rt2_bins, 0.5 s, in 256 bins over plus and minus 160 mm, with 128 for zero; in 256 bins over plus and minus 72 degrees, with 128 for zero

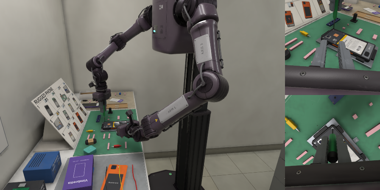R 409 -178 102, 0 0 -100, -75 -67 0, 14. L 354 6 90, 31 -93 -21, -95 -31 0, 20. Base. Camera 504 862 562, -30 -89 -34, -95 32 0

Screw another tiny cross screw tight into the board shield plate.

0 124 127 128 128 128 24 255 128 128 128 128 128 128 209 128 128 128
